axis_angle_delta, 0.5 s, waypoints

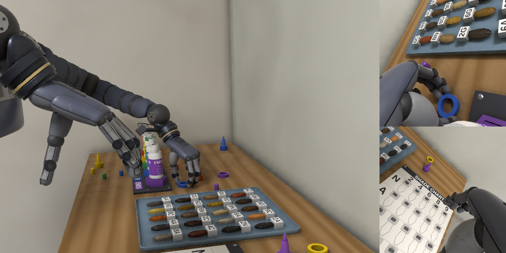R 405 -315 238, 0 0 -100, 96 30 0, 96, tips 15 -12 123, 21 106 124, 4 106 125, -13 107 122, -28 104 102. L 497 305 15, 0 0 -100, -81 58 0, 34, tips 15 -19 125, 24 -69 125, 6 -68 126, -10 -40 66, -22 -39 59. Base. Camera 573 -849 395, -5 98 -18, 100 4 -5

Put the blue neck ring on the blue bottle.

right position: 0.1 0.1 0.0
left position: 0.0 0.0 -0.1; rotation: -0.02 1.00 0.02 0.2; gripper: 1.6; thumb: 0.1 -1.3 -0.3; index: -0.1 0.6 -0.1; middle: 0.0 0.6 -0.2; ring: 0.0 0.0 -0.2; little: 0.1 0.0 -0.1
